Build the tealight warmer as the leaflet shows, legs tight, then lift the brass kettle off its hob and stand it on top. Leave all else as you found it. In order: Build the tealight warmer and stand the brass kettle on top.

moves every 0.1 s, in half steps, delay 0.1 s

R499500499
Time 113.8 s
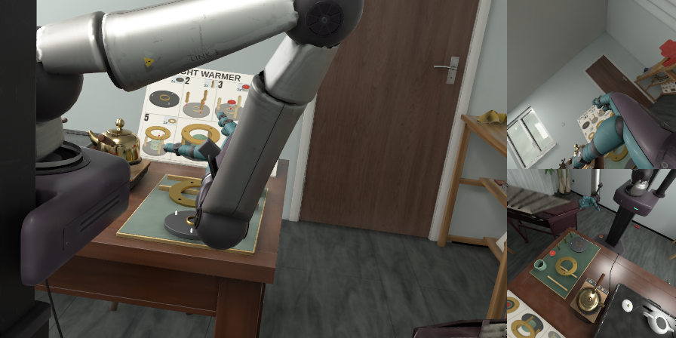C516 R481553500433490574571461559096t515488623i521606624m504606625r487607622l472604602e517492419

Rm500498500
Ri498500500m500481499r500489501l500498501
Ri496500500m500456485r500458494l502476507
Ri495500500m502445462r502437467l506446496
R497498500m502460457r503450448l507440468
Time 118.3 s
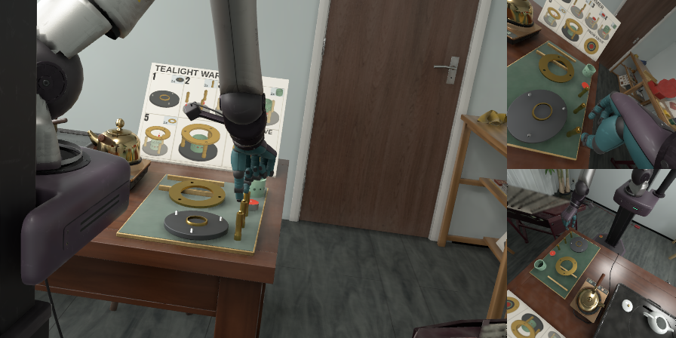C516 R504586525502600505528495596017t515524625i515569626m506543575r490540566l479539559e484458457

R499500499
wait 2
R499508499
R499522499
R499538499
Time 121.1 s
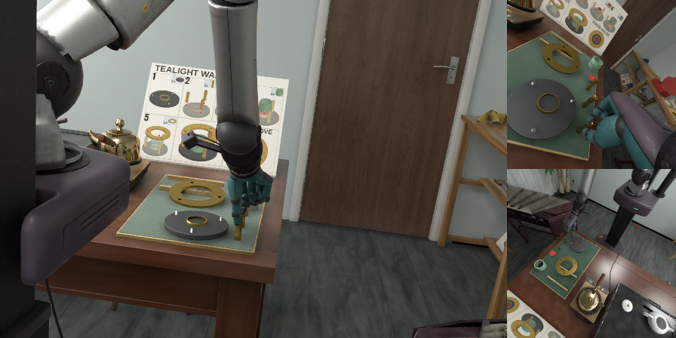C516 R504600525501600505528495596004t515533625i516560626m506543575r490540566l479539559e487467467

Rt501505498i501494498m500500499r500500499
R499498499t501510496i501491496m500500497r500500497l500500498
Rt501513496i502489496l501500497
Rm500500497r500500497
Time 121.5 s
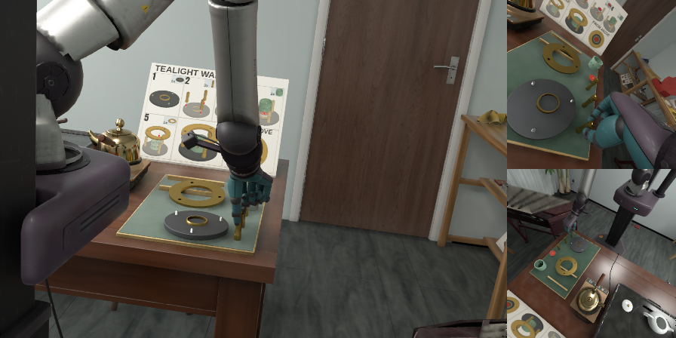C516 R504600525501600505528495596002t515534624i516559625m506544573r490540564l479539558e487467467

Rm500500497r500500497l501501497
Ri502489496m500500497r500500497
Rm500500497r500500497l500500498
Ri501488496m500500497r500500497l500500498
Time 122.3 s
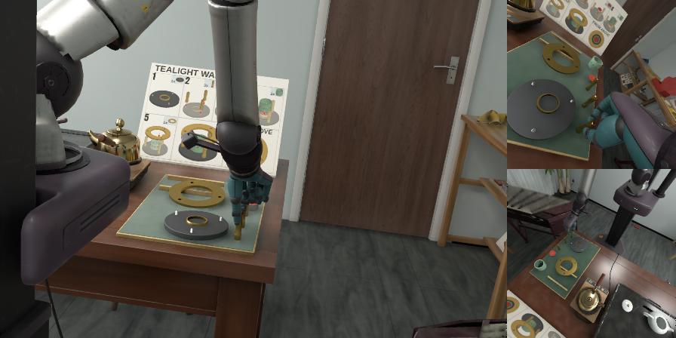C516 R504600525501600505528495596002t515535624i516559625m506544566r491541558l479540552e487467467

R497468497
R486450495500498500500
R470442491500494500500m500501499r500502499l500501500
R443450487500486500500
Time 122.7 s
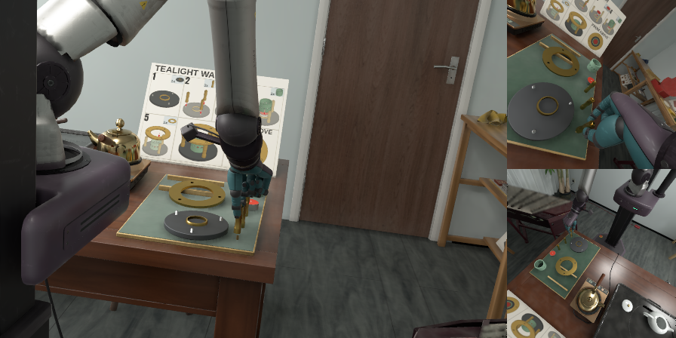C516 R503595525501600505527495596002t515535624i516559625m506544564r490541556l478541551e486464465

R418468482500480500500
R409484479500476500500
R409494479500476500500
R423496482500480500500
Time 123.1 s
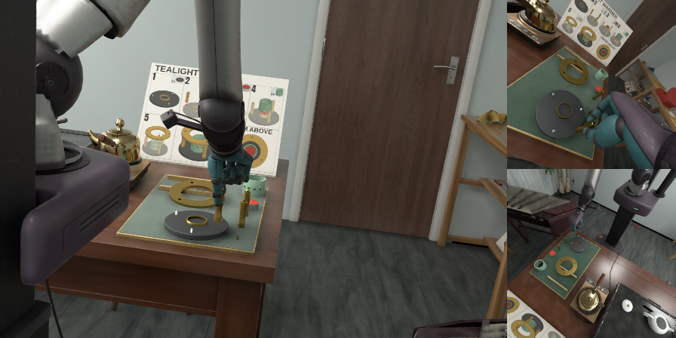C516 R491590522501600505517495598002t515535624i516559625m506545563r490543556l478542551e481458461

R435500484500482500500
R456506488
R472512492
R487512496
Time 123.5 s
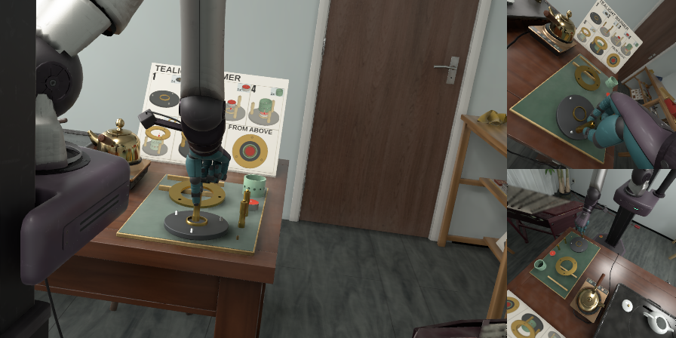C516 R482590521501600505509495599002t515535624i516559625m506545563r490543556l478542551e478456462

hold
hold
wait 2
R500502497
R500506497499500499500
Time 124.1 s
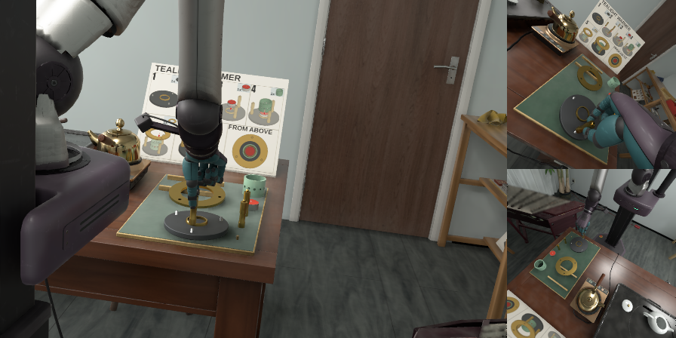C516 R480591520501600505508495600002t515535624i516559625m506545563r490543556l478542551e478457464

R500508497
R499508499
R499508499
R499508499
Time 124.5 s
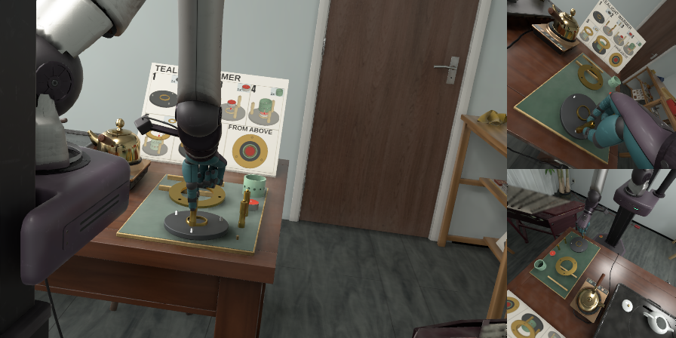C516 R481593520501600505508495600002t515535624i516559625m506545563r490543556l478542551e478458465

R500506497
R500506497
R500506497
R499508499
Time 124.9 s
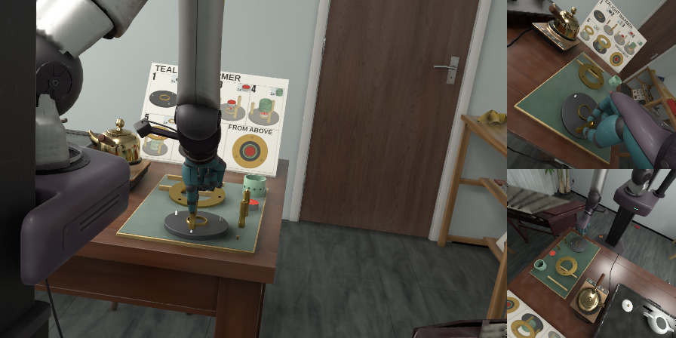C516 R480594520501600505508495600002t515535624i516559625m506545563r490543556l478542551e478459467

hold
R499504499t503512496
hold
hold
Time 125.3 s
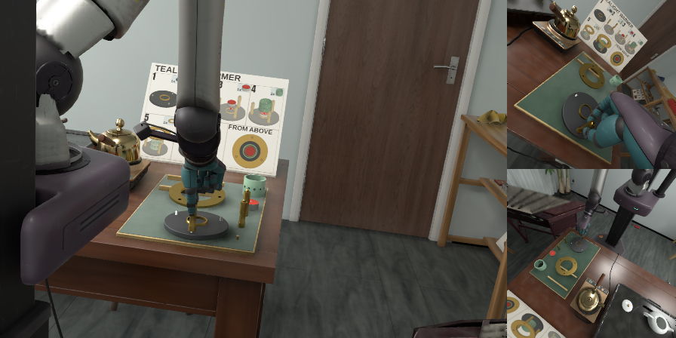C516 R480595520501600505508495600002t515535624i516559625m506545563r490543556l478542551e478460468

hold
Rt501510497
R501498499t500505499i501495499
Rt500499500i500501500
Rt500498500i500502500
Rt500496500i499504500
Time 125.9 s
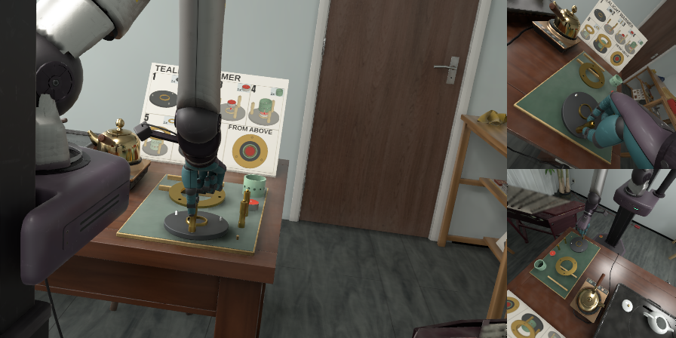C516 R481595520501600505508495600004t516534625i516561626m506545563r490543556l478542551e479460468

Rt500495500i500505500m500499503r500499502l500499502
Rt499496500i499504500m500498504r500499504l500499503
Ri500502500m500499507r500497505l501498505
Rm500500504r500499506l500499503
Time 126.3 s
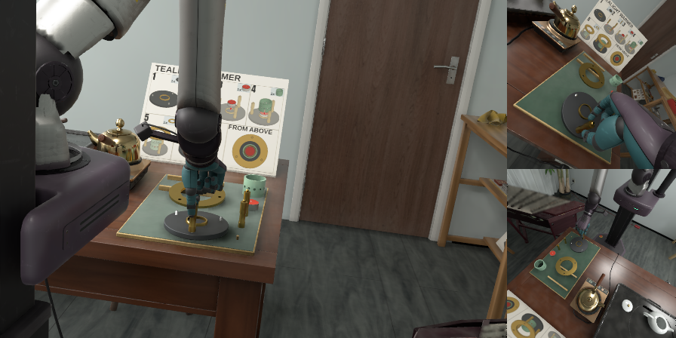C516 R481595520501600505508495600010t516529625i515565626m506543566r490542559l478541553e479460468

Rt500506500i501494500m500501507r500499506l501498505
Ri500494500
Ri500494500
Rt499505500i500494500r500500501
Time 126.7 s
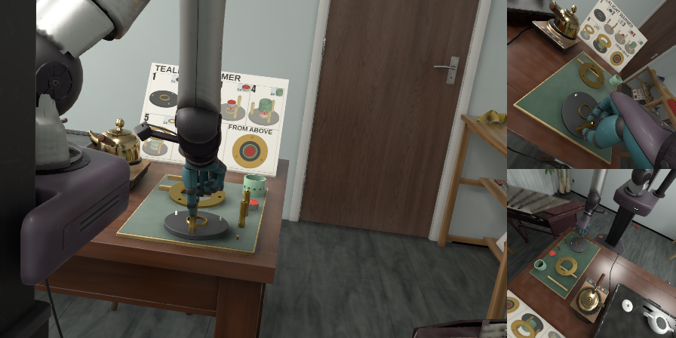C516 R481595520501600505508495600004t515533625i516561626m507544574r490540565l479539559e479460468

Rt500502499i501497499
Rt500506498i501493498m500500499r500500499l500501499
Rt501510496i502489496m500500497r500500497l500500498
Rt501512496i502488496l501500497
Ri502487496m500500497r500500497l501501497
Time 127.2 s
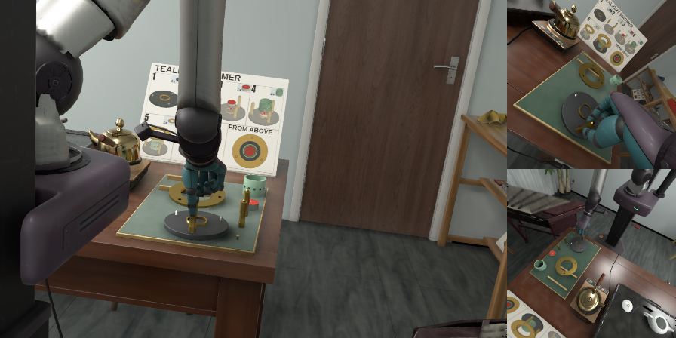C516 R481595520501600505508495600002t515534624i516559626m507544573r490540565l479539558e479460468

Rt501512497m500500497r500500497l501501497
Ri502488496m500500497r500500497
Rm500500497r500500497l500500498
hold
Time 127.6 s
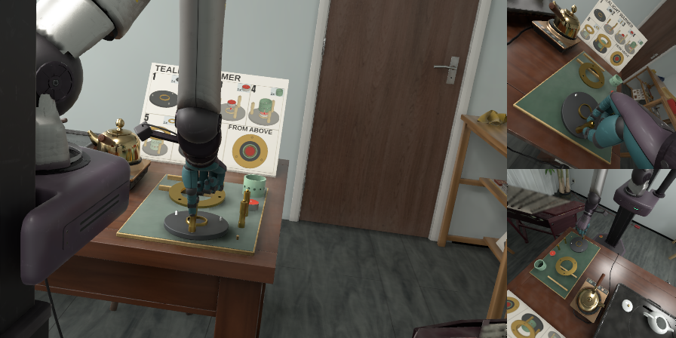C516 R481595520501600505508495600002t515535624i516559626m507544569r490540561l479540555e479460468

Rt501512496m500500497r500501497l500500498
hold
Rm500500497l500501498
hold
Rm500501498r499501499l500501499
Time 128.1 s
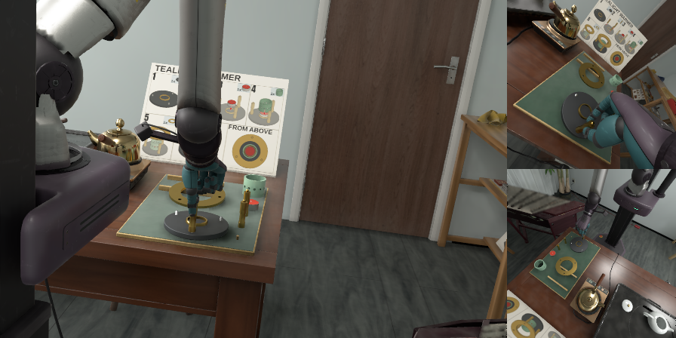C516 R481595520501600505508495600002t515535624i516559626m507544565r490541557l479541552e479460468

hold
hold
Rm500500499r500502499l500501500
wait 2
Rt501506498i501494498m500500502r500499501l500499501
Rt500496500i500504500m500500503r500498502l500499502
Rt498495500i501504500m500500503r500499503
Rt494497500i505503500m500500502r500499503l501499502
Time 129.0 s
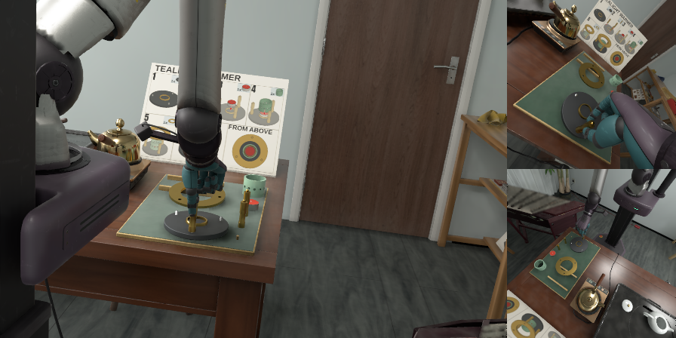C516 R481595520501600505508495600004t515534624i516560626m507545564r490542557l478541552e479460468

Rt491501500i509499500m500500502
Rt489505500i510496500m500500502r500500502l501500502
Rt493507500i506494500
Rt500508500i501492499m500500501r500500501
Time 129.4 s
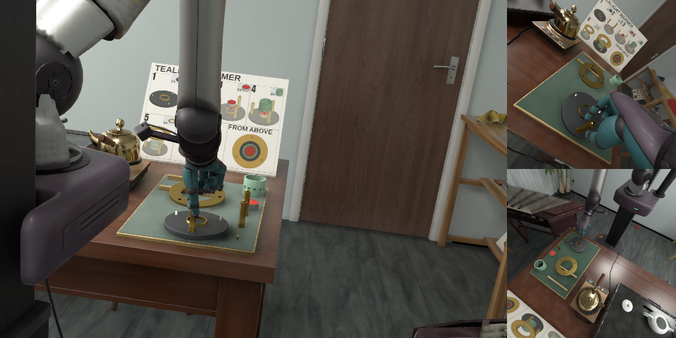C516 R481595520501600505508495600006t506532625i525561626m507545567r490541560l479540554e479460468

Rt508511499i496489498m500500501
Rt510512498i494488496r500500501
Rt511507499i496492498m500500501
Ri496493497l500500501
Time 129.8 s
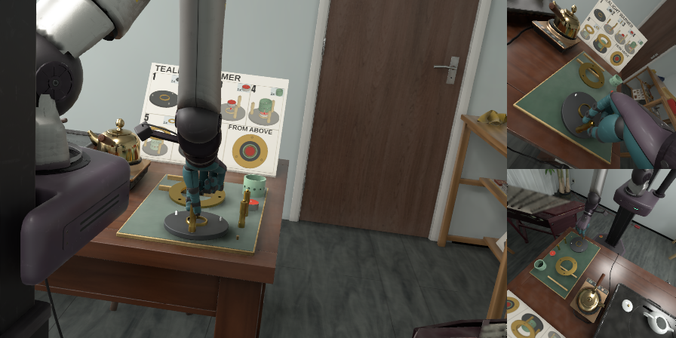C516 R481595520501600505508495600000t507540625i525553626m507545568r490541561l479541555e479460468

Rt510506498
Rt509508497i496492496m500500501
Rt510509497
Rt510510496i497490496
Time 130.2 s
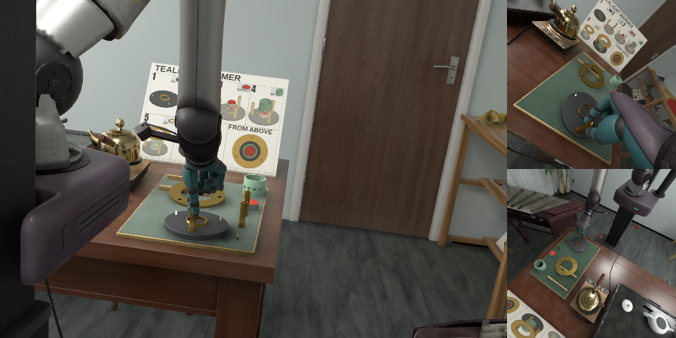C516 R481595520501600505508495600000t509537625i522556626m507545569r490541562l478541556e479460468

Rt509512496i497489496
hold
Rt508514496
Rt503499500i498501500
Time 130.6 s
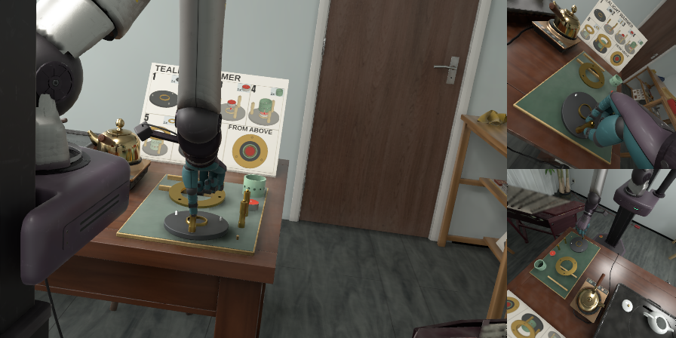C516 R481595520501600505508495600002t513535625i517558626m507545570r490541562l478541556e479460468

Rt502496499i498504499
Rt501496499i499505499r500499501
Rt497497500i503503500
Rt492500500i508500500
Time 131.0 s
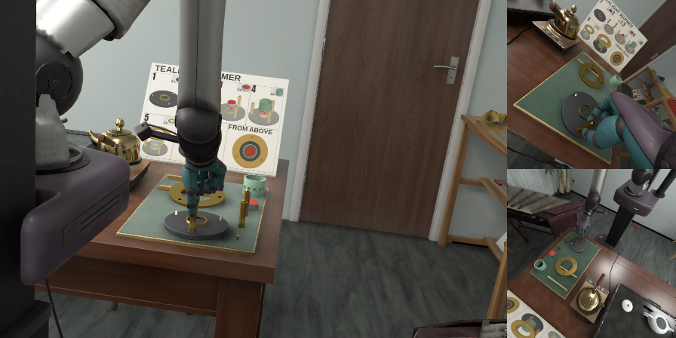C516 R481595520501600505508495600007t516532624i515562626m507545570r490541562l478541556e479460468

Rt488504500i511496500
Rt489506500i509494500
Rt496508500i503493500
Rt505510499i498490498
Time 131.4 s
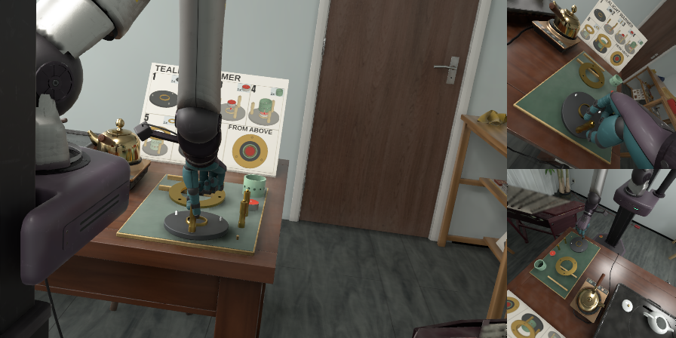C516 R481595520501600505508495600004t504534625i527560626m507545570r490540563l478541556e479460468

Rt510512498i494488496
Rt511508499i495492497
Rt509505499
hold
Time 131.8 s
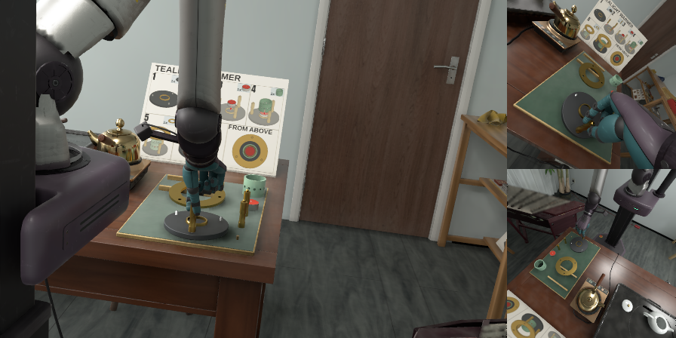C516 R481595520501600505508495600000t507541624i524554625m507545570r490540563l478541556e479460468

Rt510507498i497492497
Rt510508497i496492496
Rt511509496i496491496
Ri496490496
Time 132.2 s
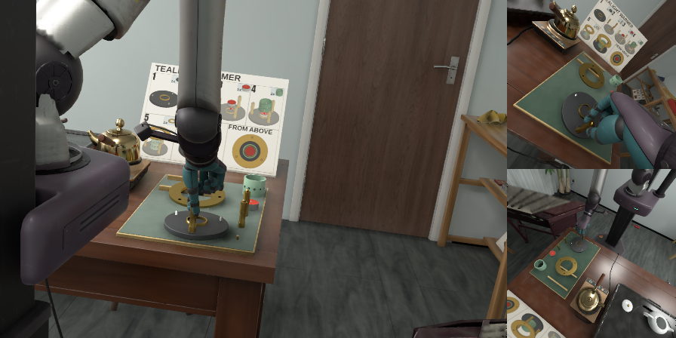C516 R481595520501600505508495600000t509538625i522556626m507545570r490540563l478541556e479460468

Rt509512496
hold
Rt503500500i499501500
Rt502497500i499503500
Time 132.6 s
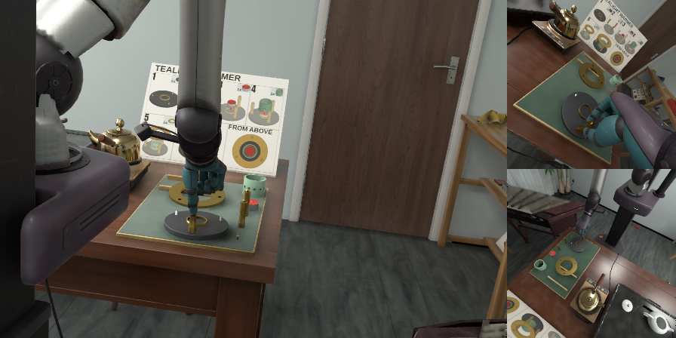C516 R481595520501600505508495600002t515535625i516559626m507545570r490540563l478541556e479460468

Rt501496500i499504500
Rt499497499i501503499
Rt493499500i506501500
Rt489502500i510498500
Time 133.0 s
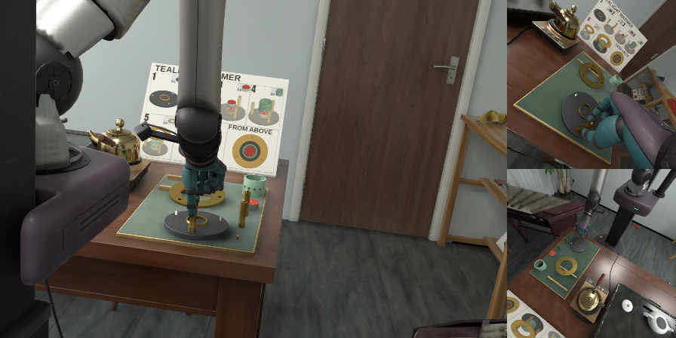C516 R481595520501600505508495600008t516531625i516562626m507545570r490540563l478541556e479460468

Rt489505500i511495500
Rt494507500i506494500
Rt501509499i499492498
Rt508512498i495488497
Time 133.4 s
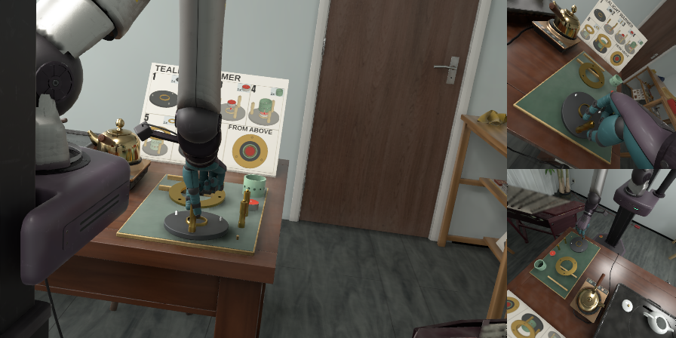C516 R481595520501600505508495600002t504535625i528559626m507545570r490540563l478541556e479460468

Rt510512498i495488497
Rt510507499i496493498
Ri496493497
Rt509506498
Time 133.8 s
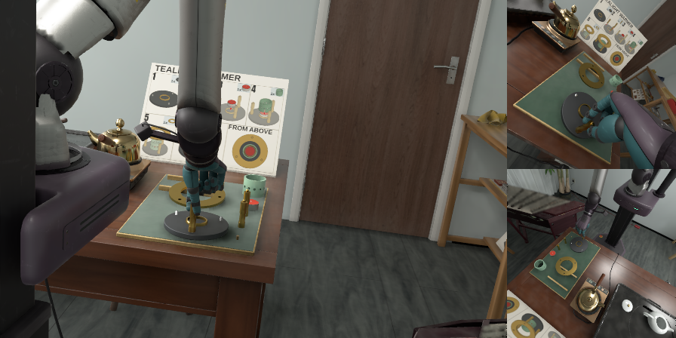C516 R481595520501600505508495600000t507540625i524554626m507545570r490540563l478541556e479460467

Rt510508497i497492496
Ri496491496
Rt510510496
Rt510511496i497489496
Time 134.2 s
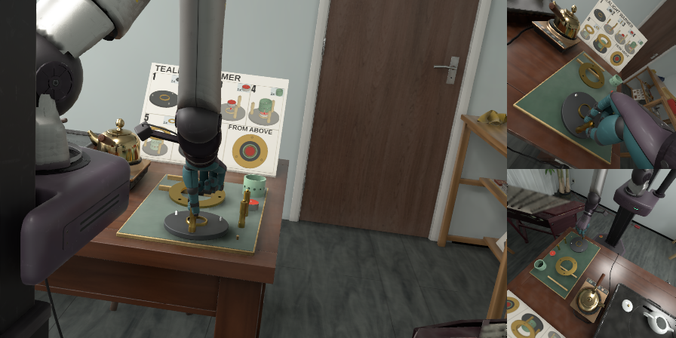C516 R481595520501600505508495600000t509537625i521557626m507545570r490540563l478541556e479460468

hold
Rt508513496
Rt503499500i498502500
Rt502496500i498505500
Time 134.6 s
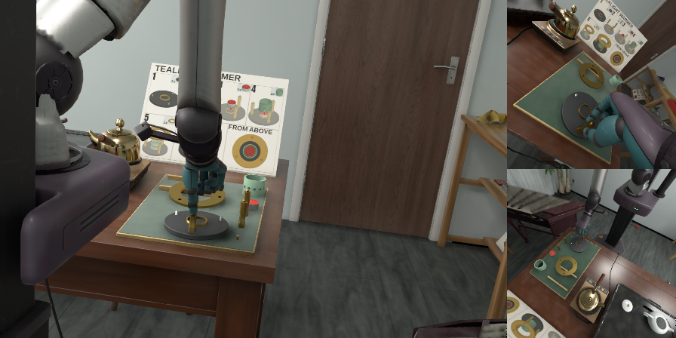C516 R481595520501600505508495600002t515535625i517559626m507545570r490540563l478541556e479460467

Rt500496500i499504500
Rt496497500i504502500
Rt491501500i509499500
Rt488505500i511496500
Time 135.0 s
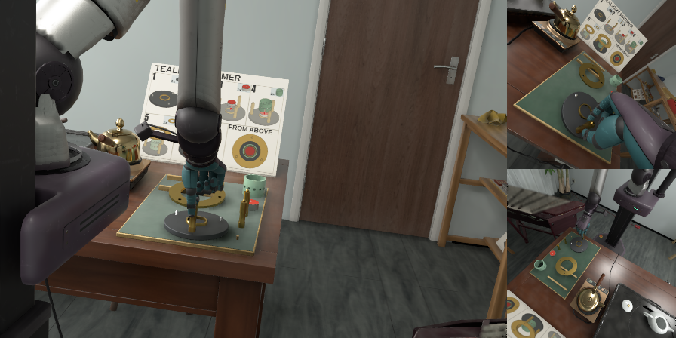C516 R481595520501600505508495600008t515531625i516563626m507545570r490540563l478541556e479460468

Rt491507499i508494499
Rt498508499i502493499
Rt506510499i497490498
Rt510511498i494488496
